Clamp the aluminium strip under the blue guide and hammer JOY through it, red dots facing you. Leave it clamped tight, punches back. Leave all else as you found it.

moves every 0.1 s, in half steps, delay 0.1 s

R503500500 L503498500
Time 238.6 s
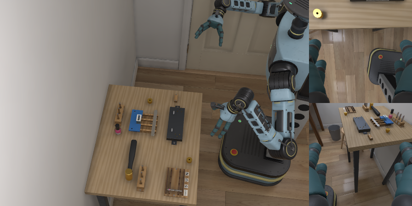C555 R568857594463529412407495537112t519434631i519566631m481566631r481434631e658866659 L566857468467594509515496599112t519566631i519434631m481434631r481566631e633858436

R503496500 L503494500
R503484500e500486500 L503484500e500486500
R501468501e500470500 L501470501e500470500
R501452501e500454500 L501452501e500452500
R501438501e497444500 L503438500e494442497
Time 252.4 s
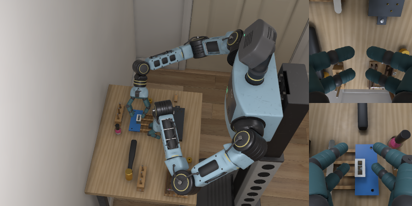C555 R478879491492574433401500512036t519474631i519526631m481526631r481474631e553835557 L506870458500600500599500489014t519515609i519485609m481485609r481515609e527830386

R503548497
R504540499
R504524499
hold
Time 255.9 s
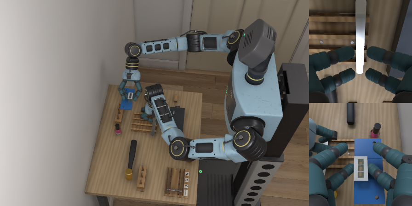C555 R468862506492574433401500511036t519474631i519526631m481517630r481484630e547827560 L497887491500600500599500489014t519515609i519485609m481485609r481515609e526829419

L504534505500502500500
L501538504
L501538502
L502534499
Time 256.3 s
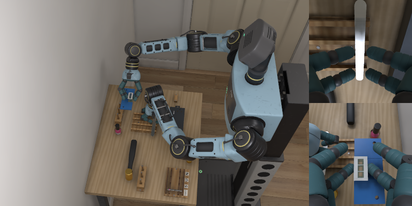C555 R468862506492574433401500511036t519474631i519526631m481517630r481484630e547827560 L497892492500600500599500488014t519515609i519485609m481485609r481515609e528830422

R503498497 L502530499
L503526497
L501518498
L501508498
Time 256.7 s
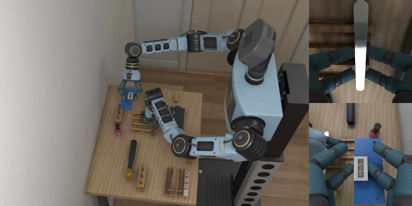C555 R468862506492574433401500511036t519474631i519526631m481517630r481484630e547827560 L497898492500600500599500488014t519515609i519485609m481485609r481515609e529831423

hold
Lt500501500r500501500
hold
Li500499501m500499501
Lt500496501i500504501m500504501r500496501
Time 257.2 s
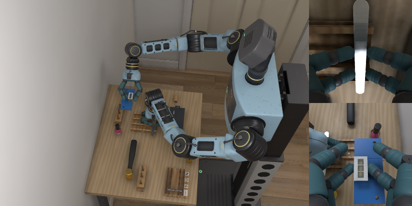C555 R468862506492574433401500511036t519474631i519526631m481517630r481484630e547827560 L497898492500600500599500488014t519516609i519485609m481485609r481515609e529831423

hold
Lt500495500i500505500m500505500r500495500
Lt500495500i500505500m500505500r500495500
Lt500495500i500505500m500505500r500495500
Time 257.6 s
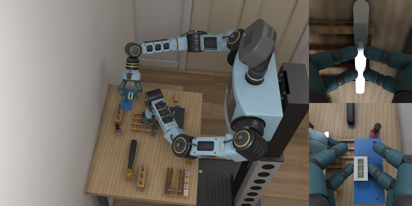C555 R469862506492574433401500511036t519474631i519526631m481517630r481484630e547827560 L497898492500600500599500488006t519511609i519489609m481489609r481511609e529831423

Lt500499499i500502499m500502499r500498499
Lt500498497i500505496m500504496r500496496
hold
hold
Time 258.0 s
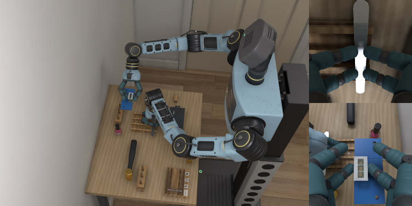C555 R468862506492574433401500511036t519474631i519526631m481517630r481484630e547827560 L497898492500600500599500488006t519511609i519489609m481489609r481511609e529831423

Lt500497498i500504497
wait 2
L503490497
L505476496e489492491
L518458497
L534444495
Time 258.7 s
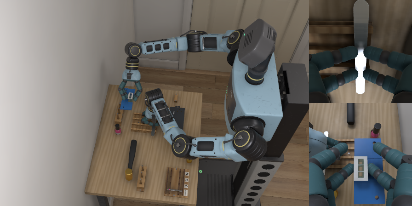C555 R468862506492574433401500511036t519474631i519526631m481517630r481484630e547827560 L497896492500600500599500488006t519511609i519489609m481489609r481511609e528830422

L564438493
L591438490
L613452490
L622474490
